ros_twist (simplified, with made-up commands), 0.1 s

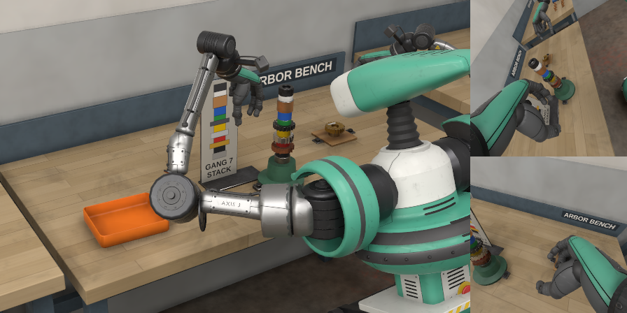R 540 -236 221, 0 49 -87, 100 0 1, 32, tips 15 15 124, 15 79 125, 6 44 74, -10 40 66, -22 39 60. L 467 173 271, 0 1 -100, -41 91 1, 48, tips 15 -16 125, 24 -78 125, 6 -78 125, -10 -40 66, -21 -39 60. Base. Camera -769 1017 957, 74 -49 -47, -54 -84 2

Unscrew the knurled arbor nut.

right_twist: {linear: {x: 0.000, y: 0.000, z: 0.000}, angular: {x: 0.00, y: 0.00, z: 0.00}}
right_gripper: {position: 0.032}
right_thumb: {thumb_x: 0.000, thumb_y: 0.000, thumb_z: 0.000}
right_index: {index_x: 0.000, index_y: 0.000, index_z: 0.000}
right_middle: {middle_x: 0.000, middle_y: 0.000, middle_z: 0.000}
right_ring: {ring_x: 0.000, ring_y: 0.000, ring_z: 0.000}
right_little: {little_x: 0.000, little_y: 0.000, little_z: 0.000}
left_twist: {linear: {x: 0.041, y: -0.109, z: 0.049}, angular: {x: -0.05, y: -0.04, z: -0.65}}
left_gripper: {position: 0.048}
left_thumb: {thumb_x: 0.000, thumb_y: 0.000, thumb_z: 0.000}
left_index: {index_x: 0.000, index_y: 0.000, index_z: 0.000}
left_middle: {middle_x: 0.000, middle_y: 0.000, middle_z: 0.000}
left_ring: {ring_x: 0.000, ring_y: 0.000, ring_z: 0.000}
left_little: {little_x: 0.000, little_y: 0.000, little_z: 0.000}
cmd_vel: {linear: {x: 0.000, y: 0.000}, angular: {z: 0.00}}
